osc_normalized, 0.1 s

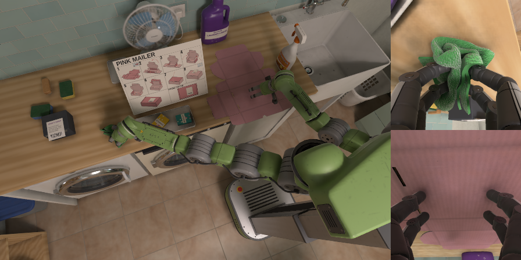R 560 -31 927, 37 0 -93, 1 100 0, 88, tips 19 -51 147, 18 53 147, -18 52 147, -18 -52 147. L 559 760 938, 33 39 -86, -77 64 0, 13, tips 18 17 146, 18 -12 145, -18 -14 147, -18 15 146. Base. Camera 64 549 2021, 34 -14 -93, -34 -94 2

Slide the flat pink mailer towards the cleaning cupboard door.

[0.037, -0.059, 0.035, -0.022, 0.003, -0.007, -0.33, 0.000, 0.000, 0.000, 0.000, -0.011, -0.002, 0.000, -0.009, 0.000, 0.000, 0.009, 0.000, -0.001, 0.002, 0.018, 0.000, 0.000, 0.000, 1.00, -0.001, 0.010, 0.005, 0.000, -0.016, 0.008, 0.000, -0.017, 0.009, 0.000, 0.016, 0.008, 0.000, 0.000, 0.000]
